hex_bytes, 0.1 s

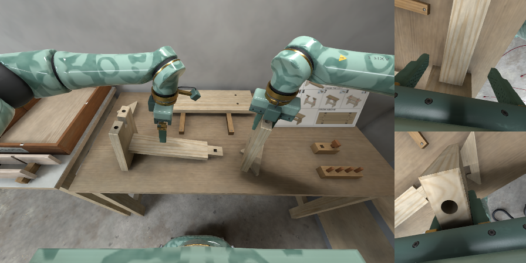R 204 356 294, 1 100 1, 92 0 -39, 28. L -110 378 319, -18 98 1, 1 1 -100, 101. Base. Head 0 52. Camera 1329, 0 79 61, 100 0 0

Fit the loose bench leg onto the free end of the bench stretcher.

8097498417FF7FD714D708047FE80E800800800159800800800800800
